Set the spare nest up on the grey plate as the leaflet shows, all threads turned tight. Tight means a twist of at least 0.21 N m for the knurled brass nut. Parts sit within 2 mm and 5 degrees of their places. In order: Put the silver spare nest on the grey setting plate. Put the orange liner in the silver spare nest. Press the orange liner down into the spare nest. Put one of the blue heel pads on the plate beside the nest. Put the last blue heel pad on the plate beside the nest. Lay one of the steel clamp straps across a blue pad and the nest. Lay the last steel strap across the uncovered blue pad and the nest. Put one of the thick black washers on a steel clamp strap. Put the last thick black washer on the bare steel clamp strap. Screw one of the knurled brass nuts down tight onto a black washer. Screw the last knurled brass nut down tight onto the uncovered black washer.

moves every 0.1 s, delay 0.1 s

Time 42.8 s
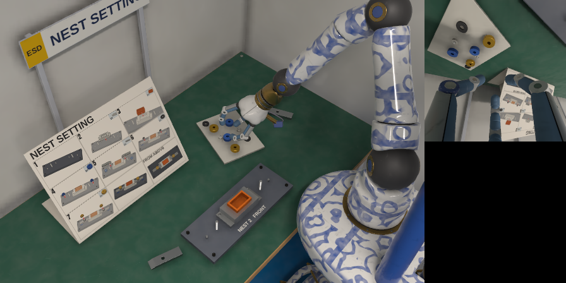C549 R514770508452587512438476425042t500471647i525515647m475514647e592653479

R500511544498502481500
R501514544497501481500
R501516542496501481500
R500518534495501482500
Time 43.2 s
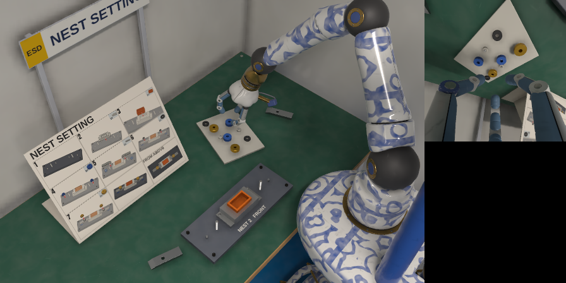C549 R514775524474596508433488426042t500471647i525515647m475514647e582663486

R499519526495501483500
R498518516495500485500
R499515509496500488500
R499510504498500493500
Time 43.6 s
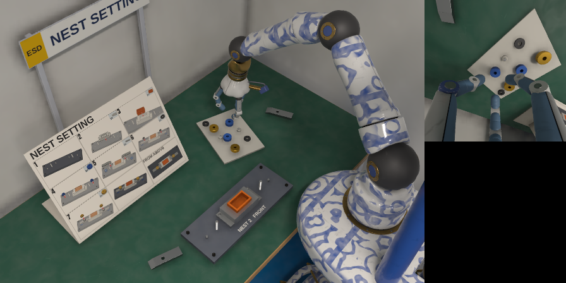C549 R515784533498600500432499427042t500471647i525515647m475514647e571677491

R500506502
hold
R500501500
hold
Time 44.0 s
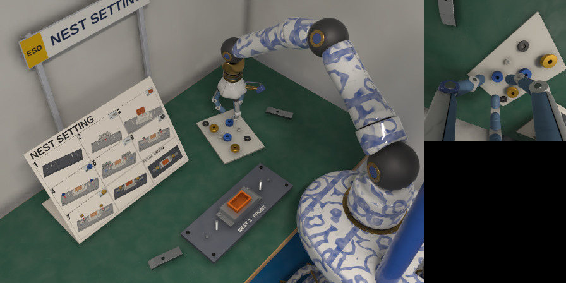C549 R515785534501600500432500427042t500471647i525515647m475514647e569679492

hold
hold
R499504499
R498509498
R497512498
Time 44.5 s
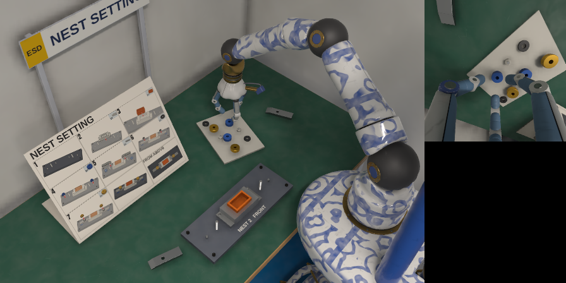C549 R514787533501600500432500427042t500471647i525515647m475514647e568680492

R498513499
R498514499
R499514499
R499513499
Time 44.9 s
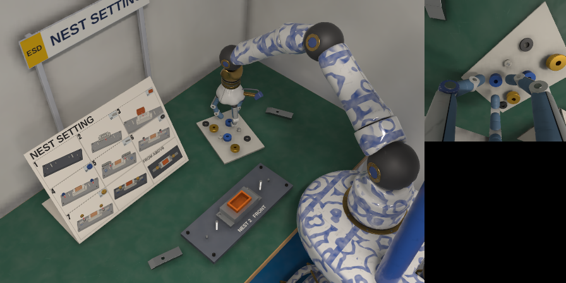C549 R513793533501600500432500427042t500471647i525515647m475514647e567683493

R500511499
R500507500
R500504500
hold
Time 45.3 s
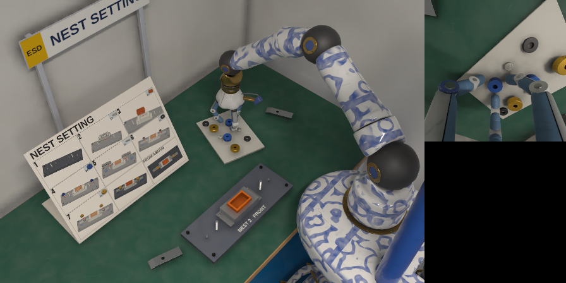C549 R513796533501600500432500427042t500471647i525515647m475514647e566685493

hold
R500500500t500503500i498498500m502499500
Rt500505500i496497500m504498500
hold
Rt500505500i495497500m504498500
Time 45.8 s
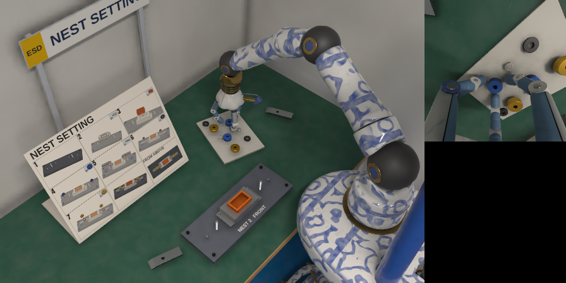C549 R513796533501600500432500427035t500475647i523513647m478513647e566685493

Rt500505500i495498500m504497500
Rt500505500i495498500m504497500
Rt500505500i495497500m504497500
Rt500505500i495497500m504498500
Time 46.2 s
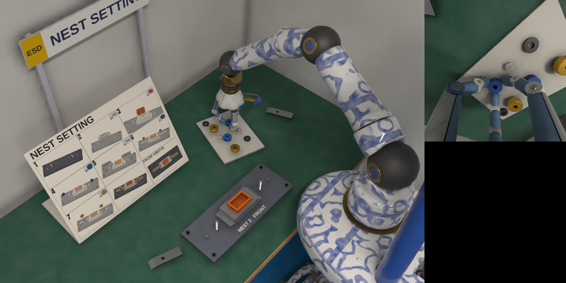C549 R513796533501600500432500427025t500480647i518511647m482510647e566685493

Rt500500499i495497500m501500500
Rt500504498i495497497m505497497
Rt500510495i487492493m513492493
Rt500516493i481489488m520489489
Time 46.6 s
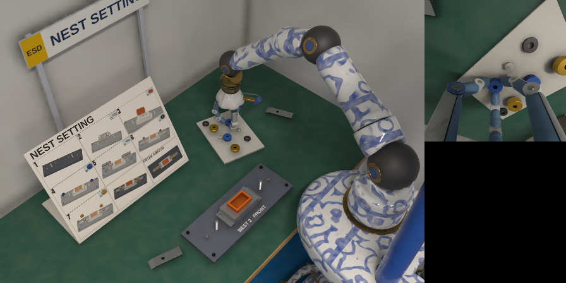C549 R513796533501600500432500427022t500481646i517510647m483509646e566685493

Rt500517492i480488488m520488488
hold
hold
R500495500
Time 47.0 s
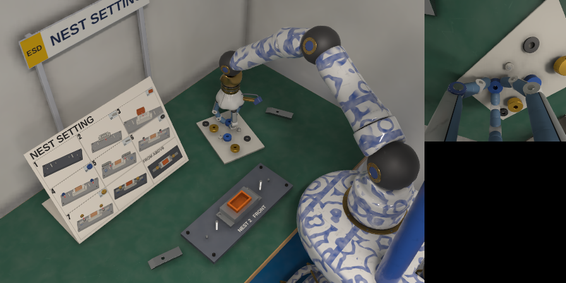C549 R513797533501600500432500427021t500482646i516509646m484509646e566685493

R500490500501500501500i481489489
R501482499502500505500
R502474497504500509500
R506468489505500513500
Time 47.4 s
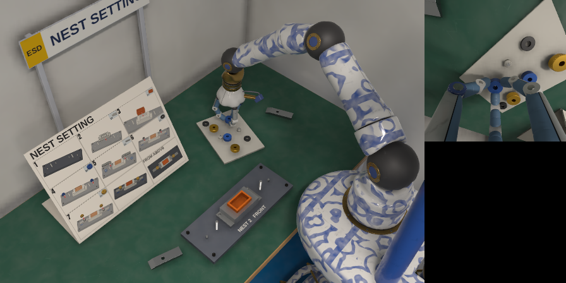C549 R513788532492600504432497427021t500482646i516510646m484509646e570678492

R509468479506500516500
R513473470506500518500
R515479465506499518500
R517485462505499518500
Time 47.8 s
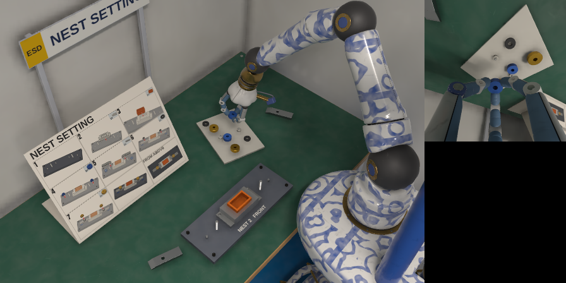C549 R518777520467593513434487426021t500482646i516510646m484509646e584660484

R517490461505499517500
R518494461503499515500
R517496461501499510500
R517499462498499503500
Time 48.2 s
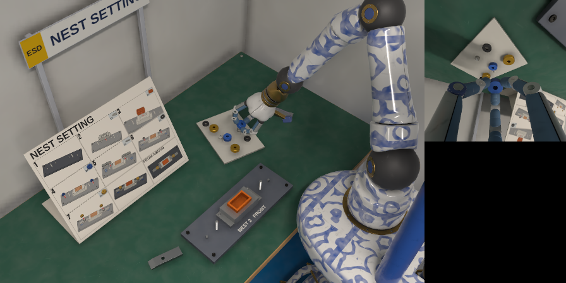C549 R526774504450585516438478425021t500482646i516510646m484509646e594651477

R516501462496500495500
R516503463494500489500
R516504462493500484500
R516506463493499482500
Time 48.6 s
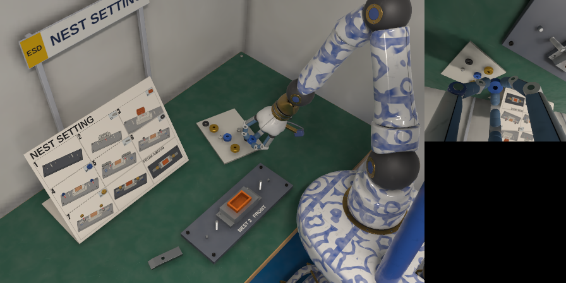C549 R533776488465593510434483427021t500482646i516510646m484509646e589645468

R516508463493500481500
R516511464494500481500
R516514466494500481500
R511518477496500483500m519487488
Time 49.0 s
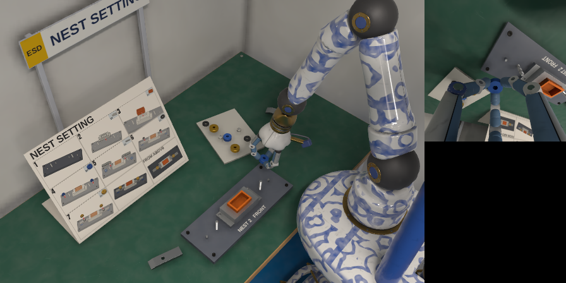C549 R541781474490600502432495427021t500482646i516510646m484509646e578643460

R506521488497500486500
R502520495
R501514499499500497500
R501509500
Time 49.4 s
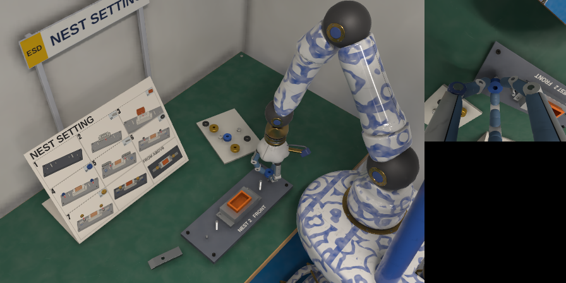C549 R543788472500600500431500427021t500482646i516510646m483509646e567648461

R499505500
R499503500
hold
hold
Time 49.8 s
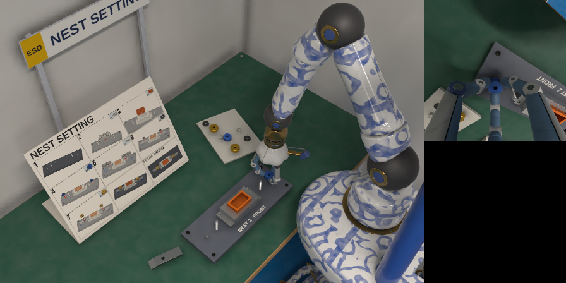C549 R543789472500600500432500427021t500482646i516510646m483509646e566649462

hold
R500501499
R501502499
R501504499501500500500
R501504499
R500504499
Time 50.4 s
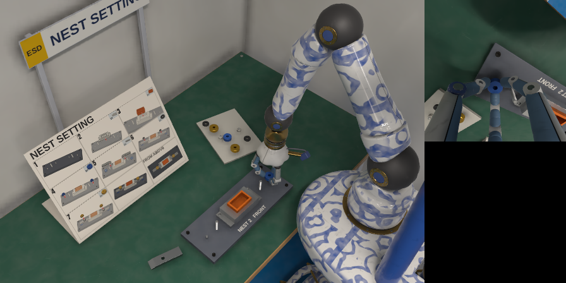C549 R543791472500600501432501427021t500482646i516510646m483509646e564650461

R500504500
R500505500
R500505500
R500505500
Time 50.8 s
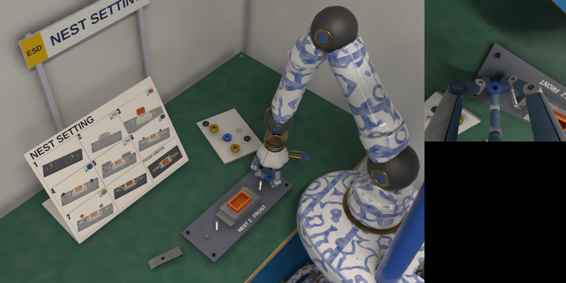C549 R543793472500600501432501427021t500482646i516510646m483509646e562651461

R500504500
R500503500
R500502500
hold
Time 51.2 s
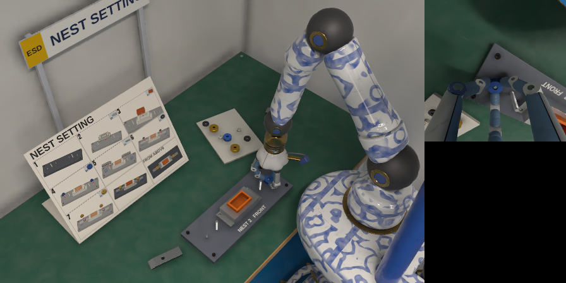C549 R543794472500600501432501427021t500482646i516509646m483509646e561652462

hold
Rt500508497i490495496m510493495
R500500500t500501500i499500500m501500500
Rt500499500i501500500m499500500
R500500500t500498500i502501500m499501500
Rt500498499m499501499
Rt500498500i503501500m498501500
Rt500494500i506503500m495503500
Ri508504500
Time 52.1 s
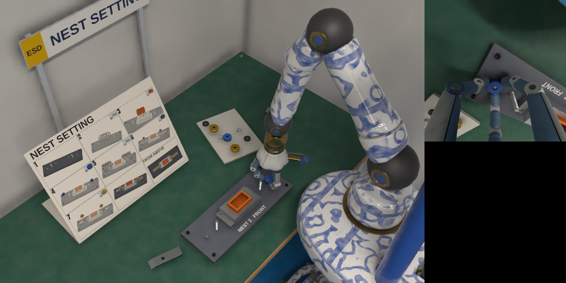C549 R543794472500600501432501427027t500479646i518511646m480510646e561652462

Ri508504500
Ri506503501
R500498500i504502501m500501500
R500494500
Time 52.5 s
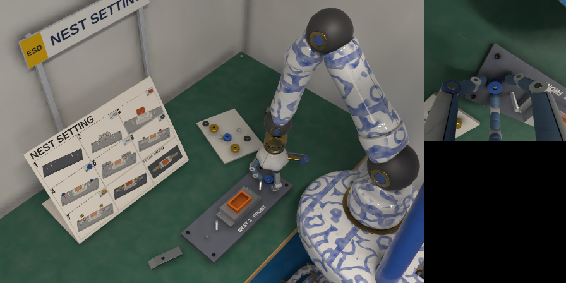C549 R543794472500600501432501427039t500473647i526515646m476513647e561652462

R500488500i499499500
R501481500i497498500
R500476501501501501500
R499475502503503503500
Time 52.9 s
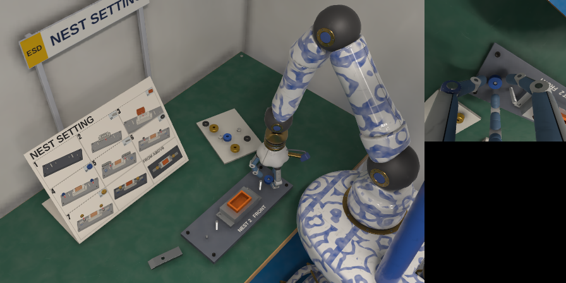C549 R543788472500600501431501427039t500473647i525514647m477513647e567647459

R496477505505505506500t500498500i501501500m498501500
R491482511507507510500i501501500
R488487516508509512500t500498500
R486490518508511513500
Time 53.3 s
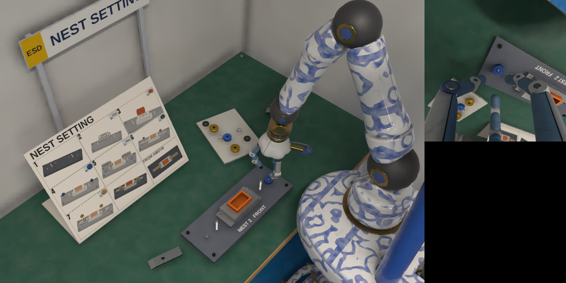C549 R540780475490599510426499433041t500472647i525514647m475514647e572641452

R486491518508512513500
R485493519507513512500
R485494519506513512500
R486495520505512512500
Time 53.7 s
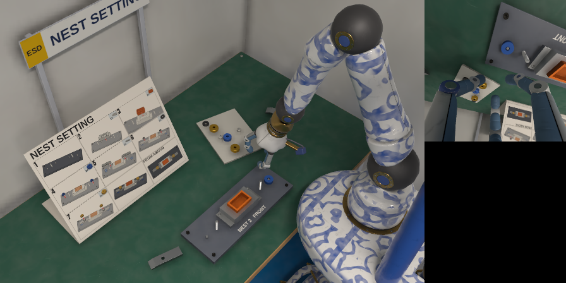C549 R533776483476594523416491447042t500471647i525515647m475514647e568641446

R486495520505512513500
R486496520505512512500
R486497520503512510500
R486498521498511507500
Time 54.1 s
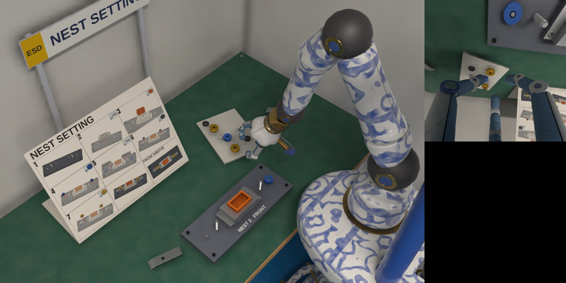C549 R527775492465587534410479461042t500471647i525515647m475515647e563643446

R486500521494511502500
R486502522490512497500
R485503522487512494500
R486504523486512493500
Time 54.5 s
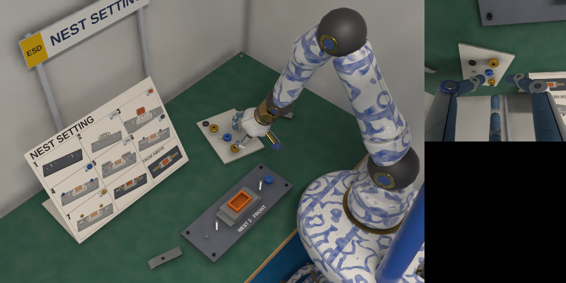C549 R520775501472592529404477482042t500471647i525515647m475514647e565646455

R487505524486513492500
R486506522486513492500e493521527
R486509522487512492500
R488513521487511491500
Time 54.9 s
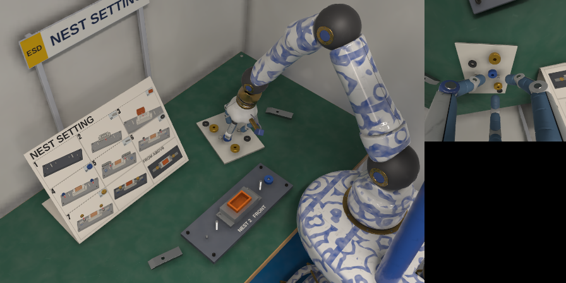C549 R515778509486598515401485502042t500471647i525515647m475515647e563654467

R490515518488510491500
R493514512491507492500
R496512507494504495500
R499508503497502498500
